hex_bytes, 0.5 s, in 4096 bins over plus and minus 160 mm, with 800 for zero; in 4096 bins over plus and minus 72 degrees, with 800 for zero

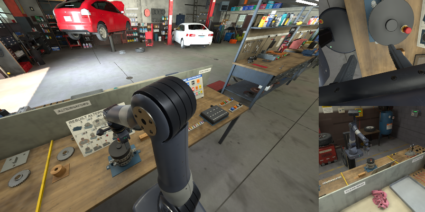R -199 541 341, 0 100 0, -66 0 75, 70. Base. Camera 821, 0 63 78, 100 0 0

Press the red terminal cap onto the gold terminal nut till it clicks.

done
